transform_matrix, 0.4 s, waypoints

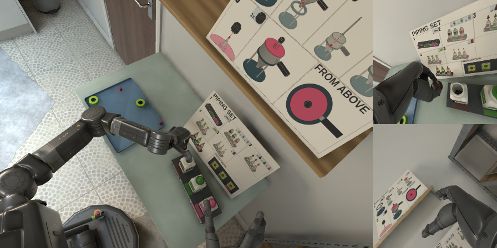R 531 -121 553, 63 77 11, 73 -63 26, 96, tips 15 -12 123, 21 106 124, 4 106 125, -13 107 122, -28 104 102. L 600 165 182, 11 -18 -98, -86 -51 0, 8, tips 15 -32 124, 16 -65 125, 7 -44 67, -10 -41 59, -21 -40 54. Base. Camera 359 -83 1067, 30 34 -89, 88 -45 13
right matrix: -0.270 0.730 0.628 0.531 0.079 -0.633 0.770 -0.121 0.960 0.257 0.113 0.553; gripper: 0.096; thumb: 0.015 -0.012 0.123; index: 0.021 0.106 0.124; middle: 0.004 0.106 0.125; ring: -0.013 0.107 0.122; little: -0.028 0.104 0.102
left matrix: 0.497 -0.861 0.110 0.600 -0.843 -0.509 -0.177 0.165 0.208 -0.005 -0.978 0.182; gripper: 0.008; thumb: 0.015 -0.032 0.124; index: 0.016 -0.065 0.125; middle: 0.007 -0.044 0.067; ring: -0.010 -0.041 0.059; little: -0.021 -0.040 0.054
base: 0.000 0.000 0.000

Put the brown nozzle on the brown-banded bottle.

right matrix: -0.271 0.728 0.629 0.530 0.078 -0.635 0.768 -0.123 0.959 0.258 0.116 0.553
left matrix: 0.397 -0.915 0.076 0.607 -0.899 -0.404 -0.170 0.110 0.187 -0.001 -0.982 0.184; gripper: 0.000; thumb: 0.016 -0.036 0.123; index: 0.016 -0.061 0.124; middle: 0.007 -0.044 0.066; ring: -0.010 -0.040 0.059; little: -0.021 -0.040 0.053
